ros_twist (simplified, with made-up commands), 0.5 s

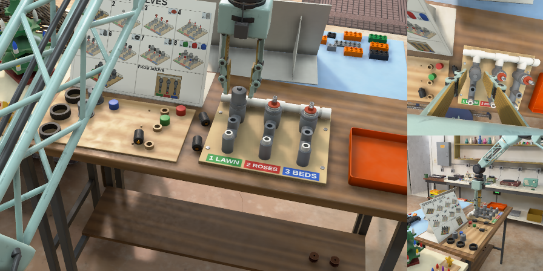R 790 -534 924, 0 0 -100, -43 -90 0, 53. Base. Camera -273 -190 1662, 75 -18 -63, -21 -98 3

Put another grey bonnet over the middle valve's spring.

twist: {linear: {x: 0.031, y: 0.118, z: 0.061}, angular: {x: 0.00, y: 0.01, z: -0.14}}
gripper: {position: 0.053}
cmd_vel: {linear: {x: 0.000, y: 0.000}, angular: {z: 0.000}}
